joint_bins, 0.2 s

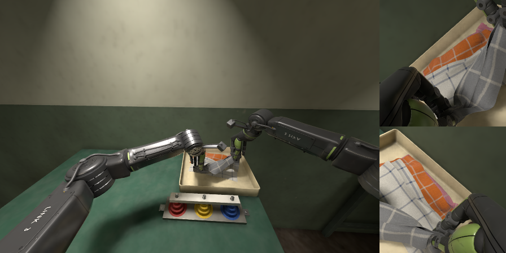R joints 100 38 -95 76 -90 70 -146, 599 -191 921, -23 8 -97, 97 14 -22, 0, tips 18 42 125, 22 54 127, 7 53 127, -12 47 122, -28 49 110. L joints 84 14 -79 84 53 -78 62, 571 -33 884, -2 -6 -100, -99 17 1, 0, tips 17 -32 124, 21 -48 125, 5 -46 125, -12 -47 122, -27 -49 109. Torso joints 308. Base. Camera 115 2 1308, 90 4 -44, 4 -100 0

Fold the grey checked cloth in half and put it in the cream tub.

128 125 130 120 129 126 122 0 128 128 128 128 128 128 128 128 128 128 128 128 128 128 128 134 125 131 115 138 128 118 0 128 128 128 128 128 128 128 128 128 128 128 128 128 128 128 128 128 128 128
